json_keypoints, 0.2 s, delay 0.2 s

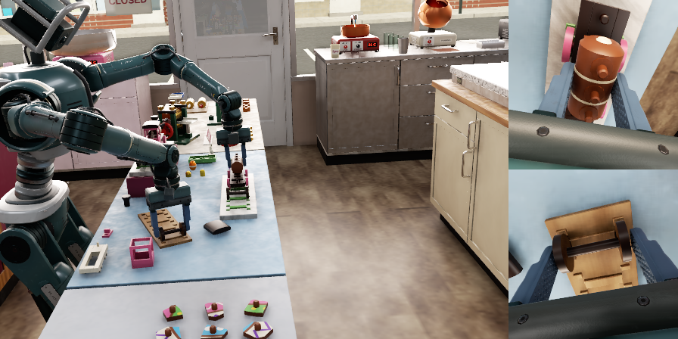R 383 -223 876, -1 0 -100, -92 -38 1, 74. L 565 166 925, 5 0 -100, 100 0 5, 39. Base. Camera 591 -1632 1508, 2 95 -32, 100 -3 -5
{"right": {"points": [384.3, -223.5, 996.2, 426.9, -205.2, 876.0, 339.9, -241.4, 876.5]}, "left": {"points": [558.9, 166.2, 1044.9, 594.2, 165.9, 926.5, 535.3, 165.8, 923.6]}, "base": [0.0, 0.0, 0.000]}

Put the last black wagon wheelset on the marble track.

{"right": {"points": [384.5, -223.5, 991.8, 424.2, -206.5, 871.5, 342.8, -240.3, 872.2]}, "left": {"points": [558.8, 166.3, 1038.2, 592.6, 165.9, 919.7, 536.9, 165.8, 916.9]}, "base": [-0.2, 0.0, 0.000]}
